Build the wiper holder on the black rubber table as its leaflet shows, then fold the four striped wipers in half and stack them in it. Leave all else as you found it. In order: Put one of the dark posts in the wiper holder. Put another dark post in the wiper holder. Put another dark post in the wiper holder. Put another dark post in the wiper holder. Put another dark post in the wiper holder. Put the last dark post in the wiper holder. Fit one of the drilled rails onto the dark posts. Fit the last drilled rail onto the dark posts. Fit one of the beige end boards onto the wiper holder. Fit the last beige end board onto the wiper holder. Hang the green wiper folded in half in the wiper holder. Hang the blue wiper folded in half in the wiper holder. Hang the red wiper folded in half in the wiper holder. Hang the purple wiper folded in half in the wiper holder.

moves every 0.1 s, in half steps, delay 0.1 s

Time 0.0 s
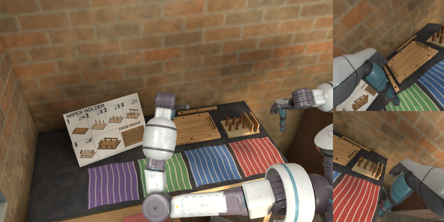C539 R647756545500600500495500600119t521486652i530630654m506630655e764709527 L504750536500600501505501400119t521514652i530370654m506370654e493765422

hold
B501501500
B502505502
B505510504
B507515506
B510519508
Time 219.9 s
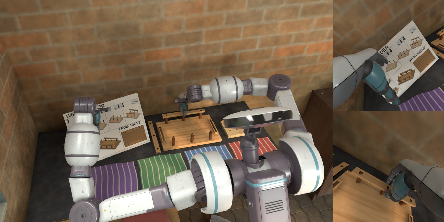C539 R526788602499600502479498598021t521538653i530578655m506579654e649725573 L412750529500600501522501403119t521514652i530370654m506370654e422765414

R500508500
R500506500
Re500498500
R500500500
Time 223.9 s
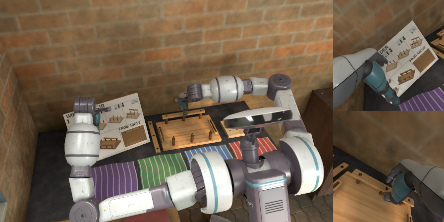C539 R526784602498600502480498598037t521529653i530586655m506587654e649723573 L412750529500600501522501403119t521514652i530370654m506370654e422765414

R489450487500490500500
R481466477498482500500
R474484469500474500500
R470498462500468498500
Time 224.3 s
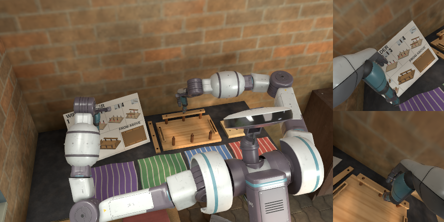C539 R523777599498600502471498596037t521529653i530586655m506587654e649719572 L412750529500600501522501403119t521514652i530370654m506370654e422765414

R468504460500466500500e494502501
R467502457498466500500e494502501
R469504458498466500500e496506501
R468500460500466500500e496504501
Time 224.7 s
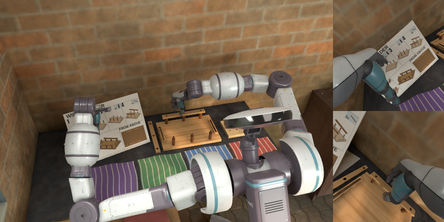C539 R516777589499600502447498585037t521529653i530586655m506587654e648720572 L412750529500600501522501403119t521514652i530370654m506370654e422765414

R468506460500468500500e491510502
R466504459498468501500e489508502
R466502459498466501500
R468504460500466500500
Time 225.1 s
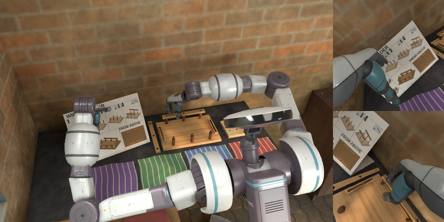C539 R509778581499600501429499570037t521529653i530586655m506587654e646721573 L412750529500600501522501403119t521514652i530370654m506370654e422765414

R468504460500468500500
R466504459498468500500
R466504459498466500500
R466502459500466500500
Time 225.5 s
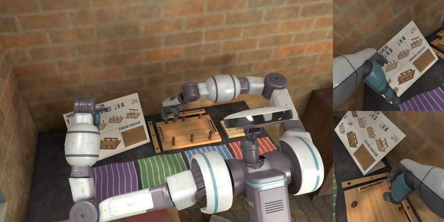C539 R504779574500600501416499554037t521529653i530586655m506587654e643723573 L412750529500600501522501403119t521514652i530370654m506370654e422765414

R468502460500468500500e477508501
R468504460498468500500e475508500
R468504460498466500500e473508500
R466504459498466501500e473510500
